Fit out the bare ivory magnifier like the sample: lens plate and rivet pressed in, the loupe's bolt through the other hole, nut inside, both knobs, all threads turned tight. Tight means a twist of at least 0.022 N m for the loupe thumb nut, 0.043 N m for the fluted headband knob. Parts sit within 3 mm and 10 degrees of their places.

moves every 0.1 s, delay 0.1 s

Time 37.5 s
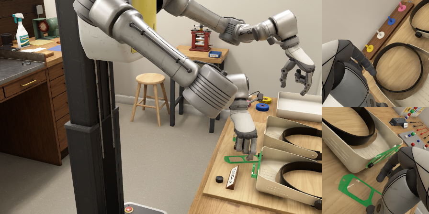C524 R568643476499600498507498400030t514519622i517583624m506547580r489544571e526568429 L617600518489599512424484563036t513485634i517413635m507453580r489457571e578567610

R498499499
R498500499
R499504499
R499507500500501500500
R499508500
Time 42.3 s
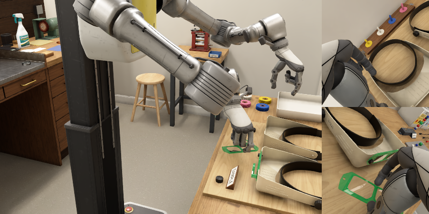C524 R565639481501600499527498404019t516525622i518573624m507548570r489546561e528565428 L610604526485599499420489559037t513486634i517412635m507453580r489457571e569572624

R497491517501480499500 L479513528489493504500
R497491516502480499500 L478513528489493503500
R498491518502481499500e508486501 L478513528489494503500
R499493520501482500500e509487504 L478512529489494504500
R503495524501484500500e511489511 L479512529488494504500
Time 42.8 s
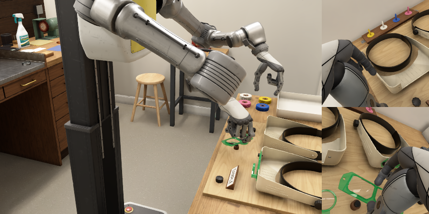C524 R565635490503600501557500418019t516525622i518573624m507548570r489546561e531559428 L600610540481595477414495551037t513486634i517412635m507453580r489457571e548578644

R507497527501486500500 L479513529488493504500
R509498529500488500500 L478513528489493503500
R508500530500488500500 L478513527489493503500
R509500530501489499500e511497522 L480512525490494503500
R510499530501489499500e511495522 L483510521491495503500
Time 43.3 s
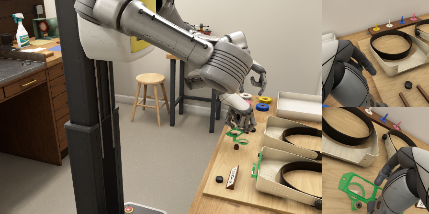C524 R568634504502600502576500435019t516525622i518573624m507548570r489546561e537556437 L589617555479587455409499541037t513486634i517412635m507453580r489457571e523578659

R510499531501489500500e510496522 L487507515494497502500
R510499531500488500500e509496522 L491505510496498501500
R509500531500488500500e508497522 L495503505498499501500
R509500530501489499500e507497522
R508502528501490499500e505499520
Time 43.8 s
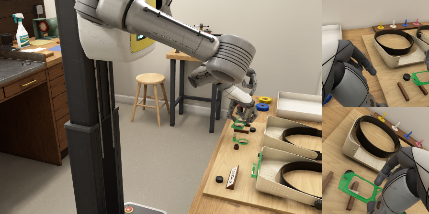C524 R574634521501600502588500452019t516525622i518573624m507548570r489546561e542554449 L583620562479581445407500536037t513486634i517412635m507453580r489457571e510576665

R507505524501491500500e504501519
R504512516501494500500e501506514
R501516507e498509509
R499516502500499499500
R499512500
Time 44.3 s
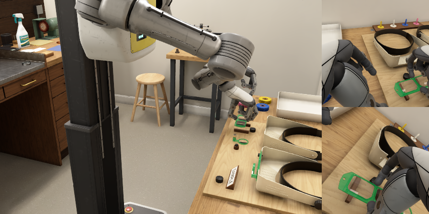C524 R578639532501600503593500464019t516525622i518573624m507548570r489546561e544555457 L583621562479581445407499536037t513486634i517412635m507453580r489457571e511576665

R499508499
R498505499501500500500
hold
hold
hold
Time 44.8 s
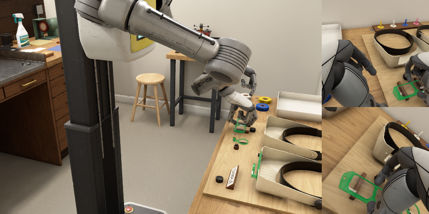C524 R578643532501600503593500464019t515525622i518573624m507548570r489546561e542558458 L583621562479581445407500536037t513486634i517412635m507453580r489457571e511576664

Rt501503499i500497499
R499500500t500499500i500499500
Ri500501500
Rt500499500
Rt500499500i500502500
R499500499t500498500i500502500
Rt499495500i499506500m500500501
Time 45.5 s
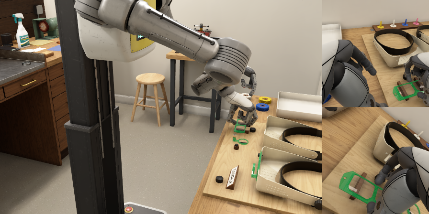C524 R578644532501600503593500464021t515524622i518575624m507548570r489546561e542558458 L583621562479581445407499536037t513486634i517412635m507453580r489457571e511576664

Rt499494501i499508500m500499505r500498505
Rt500496500i499506500m500499507r500498507
Rt500499500i499502500m500500506r500498507
Rm500500505r500499505
Rr500500503
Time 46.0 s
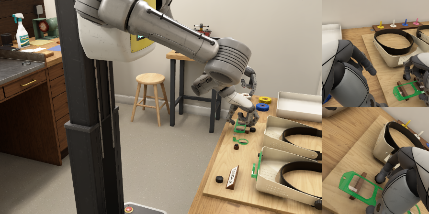C524 R578644532501600503593500464030t514519623i517582624m507547577r489543569e542558458 L583621562479581445407499536037t513486634i517412635m507453580r489457571e511576664

R499496500m500500502
R498490500
R498483499
R498477498499499500500e506485497
R498473492496494498500e508476493
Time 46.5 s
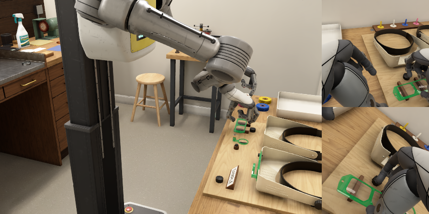C524 R578639532501600503593500464030t514519623i516582624m507547580r489544571e543557457 L583621562478581445407499536037t513486634i517412635m507453580r489457571e511576664

R497471483492485496500e509466487
R495472474487476495500
R493474466483469494500
R492476461481465492500e503451476 L498503495498499500500
R492478459480465492500 L498510489496499501500
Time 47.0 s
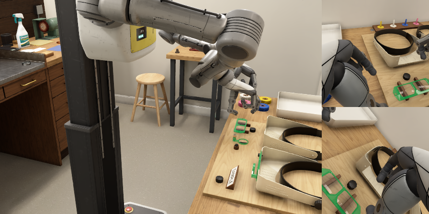C524 R576625519513598485599488503030t514519623i516582624m507547580r489544571e546539449 L583621562479581445407500536037t513486634i517412635m507453580r489457571e511576664

R492478460480465492500 L499518482493500503500
R492478460480465493500 L500523476490500503500
R492478458480464493500e480470452 L500523476490500503500
R491479457481465493500e467487435 L499518481492500503500
R491480458482467493500e459494432 L499512486495500502500
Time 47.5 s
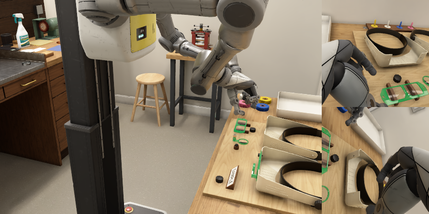C524 R574613498542585469574488566030t514519623i516582624m507547580r489544571e542517432 L584631552475571434407500536037t513486634i517412635m507453580r489457571e510585658

R492482462483469493500e456496441 L498509490496499501500
R494485470486475494500e460496452 L498505494
R495489479490482496500e468497465 L499502498
R498492485493487498500e475498475
R499496490496491499500e482500483
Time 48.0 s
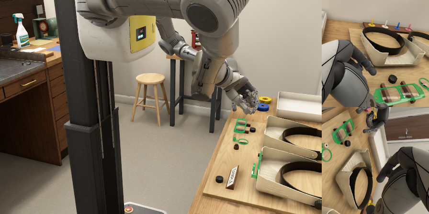C524 R571605482564572473537502593030t514519623i516582624m507547580r489544571e523514405 L583634548474567430406500535037t513486634i517412635m507453580r489457571e511589654

R499497493498495499500e489501491
hold
hold
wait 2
Ri500501501m500500501
Rt499495505i501508507m500501512
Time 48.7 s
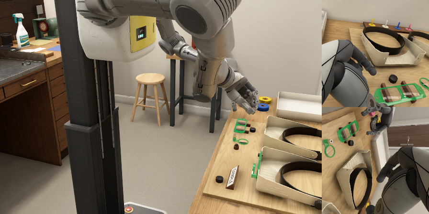C524 R572604480566571475531505595030t514519623i516582624m507547580r489544571e518514400 L583634548474567431406500535037t513486634i517412635m507453580r489457571e511589654

Rt497485511i503519512m499512535
Rt495476510i505525509m499543550
Rt496479504i506518503m501557538
Ri506508499m501544517
Rt499494498m501526502
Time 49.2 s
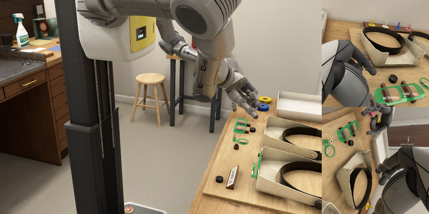C524 R572604480566571475531505595093t509494634i522611635m506596635r489544571e518514400 L583634548474567431406500535037t513486634i517412635m507453580r489457571e511589654

hold
Rt500498500i501501500
hold
Re495507495
Re485525486
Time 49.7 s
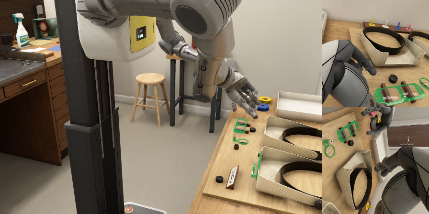C524 R572604480566571475531505595104t509489633i526613635m507612635r489544571e518514400 L583634548474567431406500535037t513486634i517412635m507453580r489457571e511589654

Re477536482
Re474542483
Re473543485
Re473545489
Re474545493
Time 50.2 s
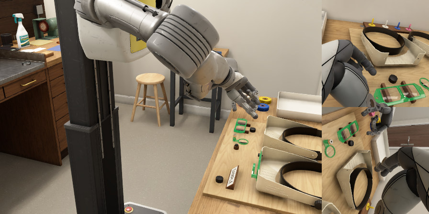C524 R571604480566571475531505595104t509490633i526612635m507612635r489544571e507531393 L583634548474567431406500535037t513486634i517412635m507453580r489457571e511589654

Re475545497
Re475545500
Re475546503
Re475547507
Re475547510
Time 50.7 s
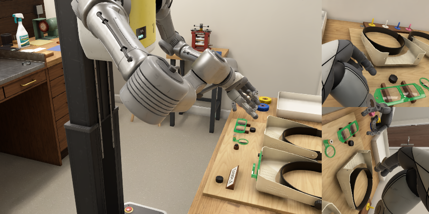C524 R572604480566571475531505595104t509490633i526612635m507612635r489544571e494553391 L583634548474567431406500535037t513486634i517412635m507453580r489457571e511589654

Re481537510
hold
R499499500
hold
hold
Rt501504501i500499500m500498500 L497504496i500501500
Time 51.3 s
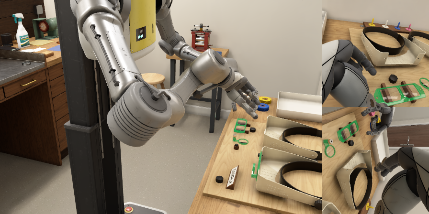C524 R571604480566571475531505595104t509490633i526612635m507612635r489544571e487567395 L583634548474567431406500535037t513486634i517412635m507453580r489457571e511589654

Rt501507501i500495501m500495500 L496510493500499500500t501497500i500503500
Rt501510500i500492500m500492500 L495516490t500496500i500506500
Rt502510500i500491500m500490500 L495518490500499500500t500501500i500501500
Rt502510500i500491500m500490500 L496515492t500499500i500500501
Rt502510500i500491500m500490500 L497511495t500495500i500506500m500500499r500500499
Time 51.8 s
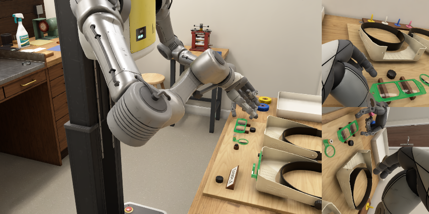C524 R571604480566571475531505595086t510501634i526603635m507604635r489544571e487567395 L582640544475567430406500534033t513484634i517416635m507453580r489457571e509594650

Rt502510500i500490500m500490500 L498505498t500501500i499500500m499500500r500500501
Rt502510500i500490500m500489500 Lt500499500i500500499r500500501
Rt502510500i500489500m500489500 Lt500501500i500496500m500500501
Rt502510500i500489500m500489500 Lt500499500i500502500
Rt501509500i500489500m500489500 Lt501496500i500504500
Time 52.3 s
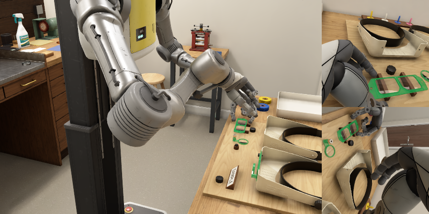C524 R571604480566571475531505595054t513517634i526587636m507586635r489544571e487567395 L581643543475567430406500534031t513483634i516417635m506453580r489457572e508595648

Rt500502500i500495500m500495500 Lt501495500
Rt500502500i500496500m500497500 Li500504500
Rt500499500i500499500 Lt501496500i500504500
Rt500505499i500496499m500496499r500500499 Li500504500
Rt500500501i500499500m500499500r500500501 Lt501496500i500504500
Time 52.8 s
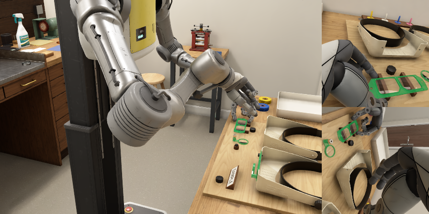C524 R571604480566571475531505595037t514524634i526576636m506577635r489544571e487567395 L581643543475567430406500534024t514477634i516422635m507453580r489457572e508595648

Rt500501500i500499500r500500501 Lt500498500i500502500r500500499
Rt500508498i500496499m500496499r500500499 Lt501490498i501510498m500500497r500500497
Rt500501500i500501500m500501500r500500499 Lt501482496i502518496
Rr500499500 Lt501479495i502520495m500500496r500500497
Rr500500501 Lt502478494i503521494m500500497r500500497
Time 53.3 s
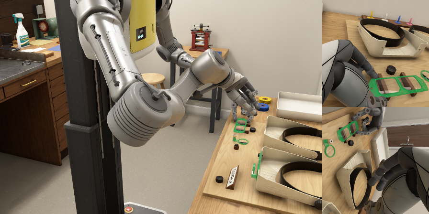C524 R571604480566571475531505595030t515528634i526574635m506574635r489544571e487567395 L581643543475567430406500534020t514475634i517425635m507453578r489457569e508595648

Lt502478494m500500497r500500497
Lt502478494m500500497r500500497
Lt502479494i502521494m500500497r500500497
Lt502479495m500500497r500499497
Lt502479495m500500497r500499497
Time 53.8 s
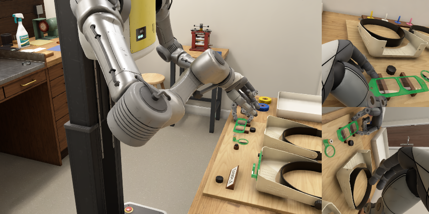C524 R571604480566571475531505595034t515526634i526576635m507576635r489544571e487567395 L581643543475567430406500534019t515474634i517425635m507453572r489456564e508595648

L499498500t502479494m500500497
L499494500t502478494m500499497r500499498
L499488500t502478494
L500480498t502478494r499498499
L501474495502501499500t502478494
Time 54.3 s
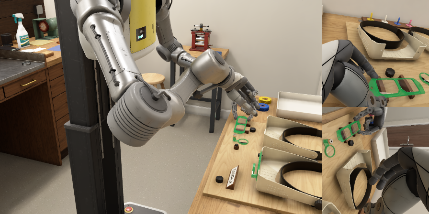C524 R571604480566571475531505595034t515526634i526576635m507576635r489544571e487567395 L582640543475567430406500534020t514474634i516425635m507452568r489455561e508595649

L504469486506503498500t502478494
L508466476510505496500t502478494
L512466468513506495500t502479494
R500500501499500500500 L513467464515507494500t502479494
R502502507493500499500 L513467462516508494500t501478494
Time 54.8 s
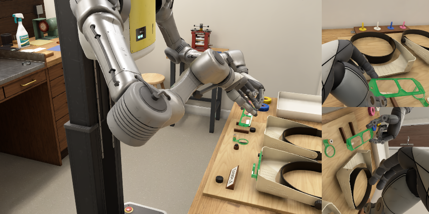C524 R571604480566571475531505595034t515526634i526576635m507576635r489544571e487567395 L586625533475578443408499540020t514474634i516425635m507452568r488453560e519596643

R505504515486501498500 L513467463516508494500t501479494
R509508526478503498500 L514470462516508494500t501479494
R512510534472504497500 L514476461517508493500t501479494
R515513540466504497500 L515481458518509493500t501479494
R516514541464504496500t500503500i500498500m500499500 L515486456519509493500t501479495
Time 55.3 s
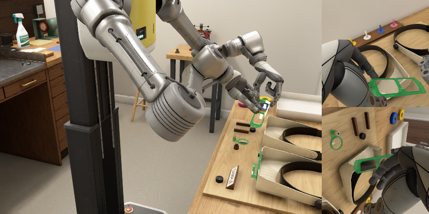C524 R577608490567555450535535587034t514526634i526576635m507576635r489544571e505573409 L593611514479594473415496552020t514474634i516425635m507452568r488453560e550593623

R514511532470503497500t500501500i500499500 L515489456519509493500t501479495
R511508518480502498500t501507499i500497500m500498500r500500499 L513490458518509493500t501479495
R509506503490501499500t500501500i500499500m500499500r499500500 L509491466514507494500t501478494
R507504494r499500500 L505494475510505496500t501478494
R506503492499500500500t500507498i500496499m500496499r500500499 L503496483506503497500t501478494
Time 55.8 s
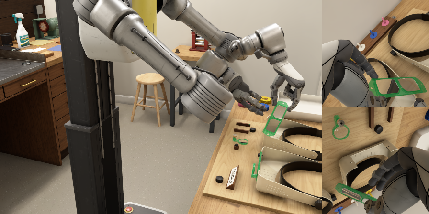C524 R584612500566529430541564565028t515530634i526573635m506574635r489544571e526575436 L601607495488599505422487562020t514475634i516425635m507452568r488453560e572581594

R506502493t500501500i500499500m500499500r501500500 L502497488504502498500t501478494
Rt500501500i500499500 L502498495502501498500t501478494
Rt500507498i499496499m500497499r500500499 L500499499t501478494
Rt500499500i500499500m500499500r500500501 Lt501478494
Rt499496501i500501501r500500501 Lt501478494
